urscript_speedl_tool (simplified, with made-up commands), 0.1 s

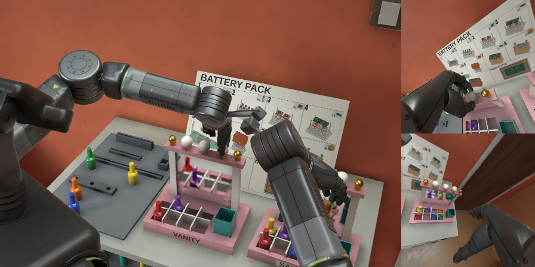R 202 696 710, 0 100 0, 85 0 53, 96, tips 15 -12 123, 21 106 124, 4 106 125, -13 107 122, -28 104 102. L 52 799 1023, 1 100 1, -11 1 -99, 20, tips 14 -28 124, 24 -63 125, 6 -63 125, -10 -43 56, -22 -42 51. Camera 1039, 0 59 80, 100 1 0

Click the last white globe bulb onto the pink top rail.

right: speedl(in_tool([-0.002, -0.005, -0.002, 0.00, 0.00, 0.00]), a=5)
right: rq_move(0)
right: set_thumb([0.000, 0.000, 0.000])
right: set_index([0.000, 0.000, 0.000])
right: set_middle([0.000, 0.000, 0.000])
right: set_ring([0.000, 0.000, 0.000])
right: set_little([0.000, 0.000, 0.000])
left: speedl(in_tool([-0.001, 0.010, 0.039, 0.00, 0.00, 0.00]), a=5)
left: rq_move(243)
left: set_thumb([0.000, 0.000, 0.000])
left: set_index([0.000, 0.000, 0.000])
left: set_middle([-0.002, 0.015, -0.010])
left: set_ring([0.000, 0.000, 0.000])
left: set_little([0.000, 0.000, 0.000])
